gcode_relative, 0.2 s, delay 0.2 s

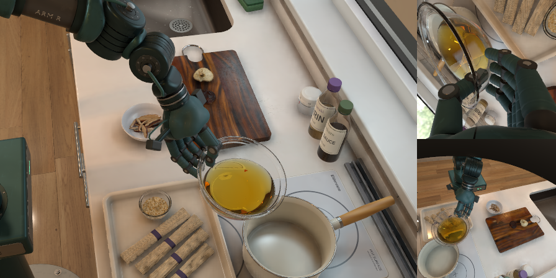R 554 -151 186, 36 -37 -86, -61 60 -52, 2, tips 0 -8 143, 35 6 146, 12 12 146, -12 11 146, -35 5 145. Camera 357 -766 999, 20 62 -76, 97 -24 6

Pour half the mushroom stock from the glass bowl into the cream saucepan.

G91 G1 X4.9 Y-4.8 Z3.3 A1.2 B1.1 C0.0 S0.0
